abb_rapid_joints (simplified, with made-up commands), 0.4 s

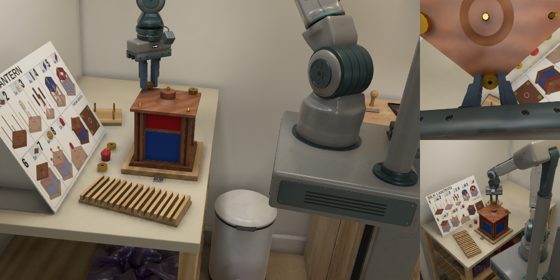R joints 48 38 52 108 -37 53 -124, 533 -83 193, -1 0 -100, 58 82 0, 23. Torso joints 550. Base. Camera 171 1045 619, 14 -89 -44, -98 -20 8
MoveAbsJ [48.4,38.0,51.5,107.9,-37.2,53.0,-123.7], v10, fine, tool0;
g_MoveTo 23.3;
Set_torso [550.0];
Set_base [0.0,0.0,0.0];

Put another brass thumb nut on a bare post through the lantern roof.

MoveAbsJ [48.2,38.1,51.3,108.0,-37.3,52.8,-123.6], v10, fine, tool0;
g_MoveTo 0.3;
Set_base [0.1,0.0,0.0];
